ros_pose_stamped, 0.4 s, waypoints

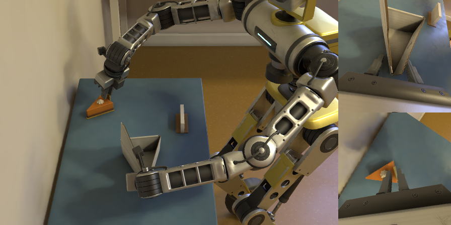R 541 -267 819, 15 -32 -93, -91 -42 0, 16. L 548 121 782, -21 -72 -67, -96 28 0, 56. Base. Camera 870 1052 1835, -30 -71 -63, -92 39 0
right_pose: {position: {x: 0.5414, y: -0.2674, z: 0.8185}, orientation: {x: 0.829, y: -0.529, z: 0.152, w: 0.098}}
right_gripper: {position: 0.0158}
left_pose: {position: {x: 0.5479, y: 0.1210, z: 0.7819}, orientation: {x: 0.549, y: -0.729, z: 0.245, w: 0.326}}
left_gripper: {position: 0.0560}
base: {forward: 0.0000, left: 0.0000, turn_left: 0.000}

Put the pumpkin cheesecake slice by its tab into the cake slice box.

right_pose: {position: {x: 0.5412, y: -0.2673, z: 0.8137}, orientation: {x: 0.829, y: -0.528, z: 0.152, w: 0.098}}
base: {forward: -0.0001, left: 0.0000, turn_left: 0.000}
